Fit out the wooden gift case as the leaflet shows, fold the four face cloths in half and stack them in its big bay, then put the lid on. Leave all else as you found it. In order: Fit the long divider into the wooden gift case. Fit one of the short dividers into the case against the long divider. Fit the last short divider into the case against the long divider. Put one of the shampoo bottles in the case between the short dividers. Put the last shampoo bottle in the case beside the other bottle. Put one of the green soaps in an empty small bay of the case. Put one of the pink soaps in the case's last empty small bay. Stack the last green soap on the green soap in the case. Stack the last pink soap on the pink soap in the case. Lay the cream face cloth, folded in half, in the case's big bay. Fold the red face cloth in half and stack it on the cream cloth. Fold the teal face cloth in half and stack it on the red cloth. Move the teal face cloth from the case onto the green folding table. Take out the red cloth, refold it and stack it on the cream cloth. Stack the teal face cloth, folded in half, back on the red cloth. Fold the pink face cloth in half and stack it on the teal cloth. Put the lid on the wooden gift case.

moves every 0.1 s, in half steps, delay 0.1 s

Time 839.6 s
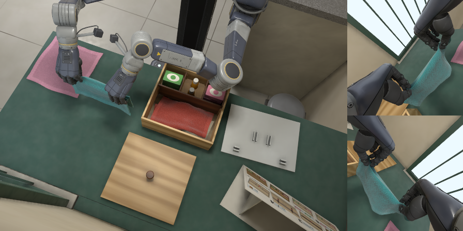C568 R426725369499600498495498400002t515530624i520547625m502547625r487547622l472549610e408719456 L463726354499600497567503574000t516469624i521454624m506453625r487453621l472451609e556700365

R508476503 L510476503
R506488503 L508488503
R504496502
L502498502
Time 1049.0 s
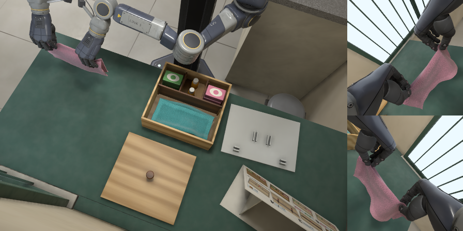C568 R399730405499600499498499400001t515531624i520547624m506547625r487547622l472549609e413703504 L435730391500600499566501575000t516468624i520454624m504454625r487453622l472451610e526694384

R562466468e490474481 L562466468
R564474467e490472479 L564472469498498500500
R568482465498498500500e491474475 L568482467
R570488465 L572488468
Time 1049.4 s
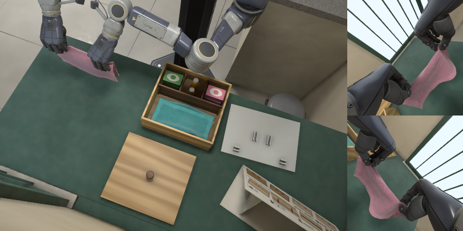C568 R412724398499600499498499400001t515531624i520547624m506547625r487547622l472549609e411696499 L449724384499600498566502576000t516468624i520454624m504454625r487453622l472451610e537692375

R570492467 L572492466
R570492465 L570492465
R570492465e490470459 L570492467500498498500
R570492467498498500500e493470455 L572492468
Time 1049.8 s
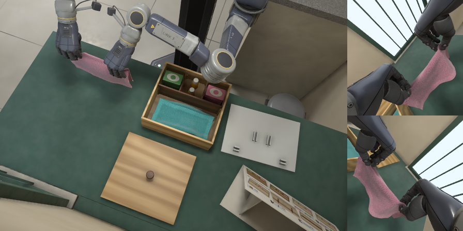C568 R427723390499600498499498400001t515531624i520547624m506547625r487547622l472549609e409691490 L464723376499600498565502576000t516468624i520454624m504454625r487453622l472451610e551694367

R570492467e492480447 L572492468
R570492467e487496434 L572492468e570500481
R570492465e488504426 L570492467500498500500
R570492465500498500500e491510419 L570490465
